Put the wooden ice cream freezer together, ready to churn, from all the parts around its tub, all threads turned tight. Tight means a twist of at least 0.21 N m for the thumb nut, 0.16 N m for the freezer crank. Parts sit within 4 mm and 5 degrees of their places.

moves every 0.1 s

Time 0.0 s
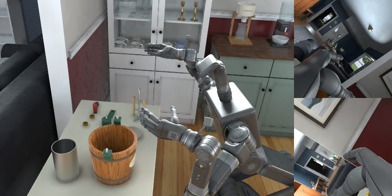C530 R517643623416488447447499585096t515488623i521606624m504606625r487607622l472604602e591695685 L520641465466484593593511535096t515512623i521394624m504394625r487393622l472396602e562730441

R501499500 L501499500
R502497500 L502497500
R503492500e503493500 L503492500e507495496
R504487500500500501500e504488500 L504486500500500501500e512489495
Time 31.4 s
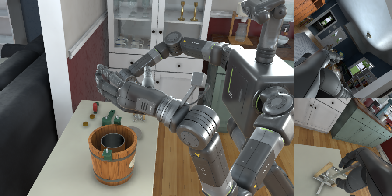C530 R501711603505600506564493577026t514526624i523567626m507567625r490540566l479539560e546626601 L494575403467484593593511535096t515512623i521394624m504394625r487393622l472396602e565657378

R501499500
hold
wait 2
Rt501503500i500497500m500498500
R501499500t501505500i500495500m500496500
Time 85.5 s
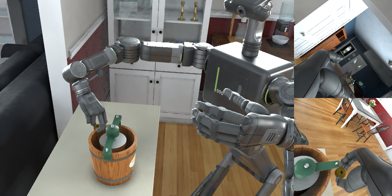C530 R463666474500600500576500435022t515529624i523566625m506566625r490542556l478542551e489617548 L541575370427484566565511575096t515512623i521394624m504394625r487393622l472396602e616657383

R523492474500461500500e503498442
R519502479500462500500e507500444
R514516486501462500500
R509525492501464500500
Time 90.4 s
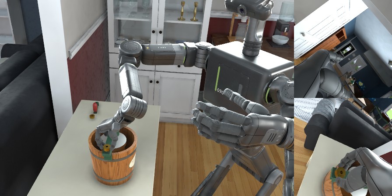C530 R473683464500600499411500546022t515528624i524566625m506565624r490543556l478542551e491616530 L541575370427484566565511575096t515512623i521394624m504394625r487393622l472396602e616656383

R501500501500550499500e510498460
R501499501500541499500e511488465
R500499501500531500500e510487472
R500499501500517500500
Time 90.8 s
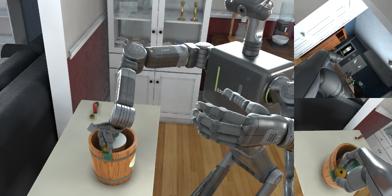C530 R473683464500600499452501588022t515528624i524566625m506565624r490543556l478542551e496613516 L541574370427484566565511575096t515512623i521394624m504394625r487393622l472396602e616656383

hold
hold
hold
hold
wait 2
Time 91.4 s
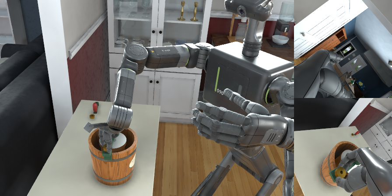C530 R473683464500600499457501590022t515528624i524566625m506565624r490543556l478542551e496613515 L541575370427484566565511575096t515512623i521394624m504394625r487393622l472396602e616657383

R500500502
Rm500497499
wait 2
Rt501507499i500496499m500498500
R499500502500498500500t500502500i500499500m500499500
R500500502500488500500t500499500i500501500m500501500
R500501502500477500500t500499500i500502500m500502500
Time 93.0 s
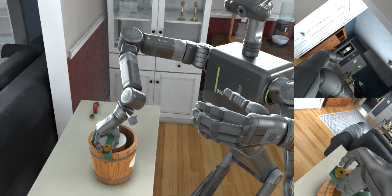C530 R473684464501600500405501470037t515520624i524573625m506572625r490541563l478540557e491605545 L541575370427484566565511575096t515512623i521394624m504394625r487393622l472396602e616657383

R500499502499448500500t500501500r500500502
R500499502500451500500r500500502e504493527
R499499502499458500500l500500501
R499498500499466500500
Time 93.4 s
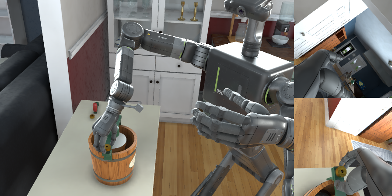C530 R473684465500600501445501416037t515521624i524573625m506572625r490540566l479539559e491603557 L541575371427484566565511575096t515512623i521394624m504394625r487393622l472396602e616657383

R499498500499471500500
R499498500499472500500e498517508
R499499501499471501500e496535511
R500500502500469501500e497543510
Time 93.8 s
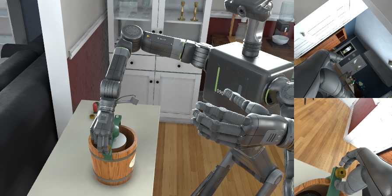C530 R472684464500600500482500402037t515521624i524573625m506572625r490540566l479539560e491609560 L541575370427484566565511575096t515512623i521394624m504394625r487393622l472396602e616657383

R500499502500468500500e497544501
R500499501500464500500
R500499501500458500500
R501499500499452501500
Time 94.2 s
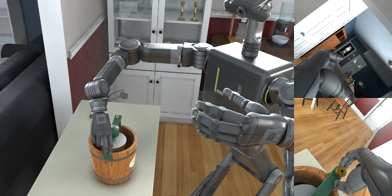C530 R472684465500600500532500405037t515521624i524573625m506572625r490540566l479539560e490624557 L541575371427484566565511575096t515512623i521394624m504394625r487393622l472396602e616657383

R501499500499448500500
R501500500500447500500e500506444
R501499500500446501500
R501498500500450501500
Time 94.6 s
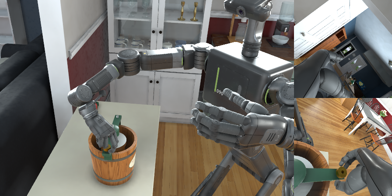C530 R472684464501600499587499452037t515521624i524573625m506572625r490540566l479539560e490627537 L541575370427484566565511575096t515512623i521394624m504394625r487393622l472396602e616657383

R501499501500459501500
R500499502501472501500
R500498502501486501500
hold
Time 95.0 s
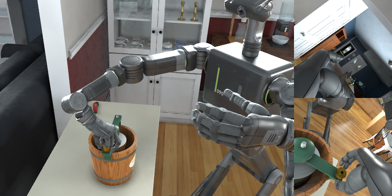C530 R472684464501600499600499492037t515521624i524573625m506572625r490540566l479539560e494628522 L541575370427484566565511575096t515512623i521394624m504394625r487393622l472396602e616657383

hold
hold
R500500501501500501500t500502500i500497500m500499501
Rt500508500i500492500m500493501
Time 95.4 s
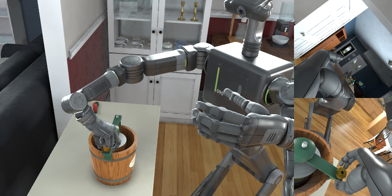C530 R472684464500600500600500492036t515521624i524572625m506572625r490540566l479539560e494627521 L541575370427484566565511575096t515512623i521394624m504394625r487393622l472396602e616657383

R500499501501501501500t500502500i500499500m500498500
Rt500506499i499497499m500497499r500500499l500500499
Rt500509498i499496499m500496498r500500497l501500497
R500499501499503500500t501511498i499494499m500495499
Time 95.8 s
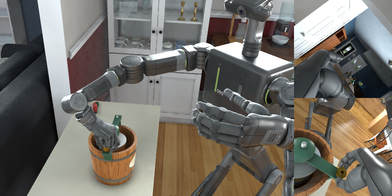C530 R472684464499600501600501491024t515529624i523568625m506569625r490540565l479539558e494627521 L541575370427484566565511575096t515512623i521394624m504394625r487393622l472396602e616657383

R500499501499512500500i500494499m500495498r500500497l501501497e496498514
R500499502500524500500t501508498m500494498r500500497
R500499502500538500500i499493499r500500497l500500498
R500499502499549501500t501508498r500500497l500500498e492500560
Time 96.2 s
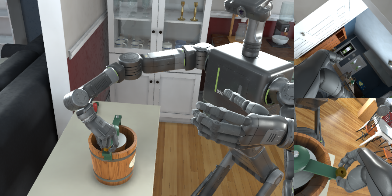C530 R472684464499600501592501461022t515530624i524567625m506567625r490540561l479540555e491627532 L541575370427484566565511575096t515512623i521394624m504394625r487393622l472396602e616657383

R500499503499555501500r500500497l500500498
R500499503499556500500e500492559
R500499502498552500500r500501498l500501498
R500499501498547500500e503481534
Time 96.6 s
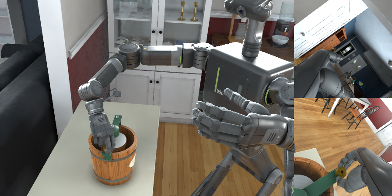C530 R472684464499600501541501409022t515530624i524567626m506567625r490541558l479540553e489624555 L541575370427484566565511575096t515512623i521394624m504394625r487393622l472396602e616657383

R500499501499543501500
R500499501500538501500m500496499r499501499l500501499
R500499501499535500500e502476506
R501499501499534500500t502507498i499494498m500498500e502484503 Le500500500
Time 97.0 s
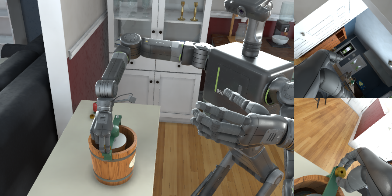C530 R472684464499600501487501401022t515529624i524567626m507566624r490542557l478541551e490615561 L541575370427484566565511575096t515512623i521394624m504394625r487393622l472396602e616657383

R501499501500535500500t502505499i499495499m500499500r500501499e501495501 Le499500500
R501499501500536500500
R501499501499537500500
R501499500499542501500t502506499
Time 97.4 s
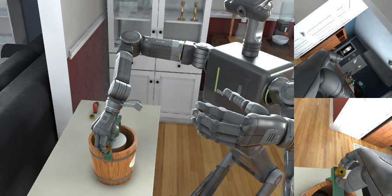C530 R472684464500600501441500419022t515529624i524567626m507566625r490542556l478542551e490614560 L541575370427484566565511575096t515512623i521394624m504394625r487393622l472396602e616657383

R500499500500547500500e496501472
R500499500500553500500t502507498i499494498
R500499500500555501500t502509498e497503455
R500499499500557501500t502510497m500498499e499505450
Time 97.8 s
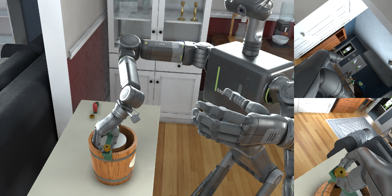C530 R472684464500600500403500476022t515528624i524566625m507565625r490542556l478542551e489615547 L541575371427484566565511575096t515512623i521394624m504394625r487393622l472396602e616657383

R500499499500557500500
R499499500500557500500m500499500e506507449
R499499500500557500500t504511498
R499499500500557500500e512495452
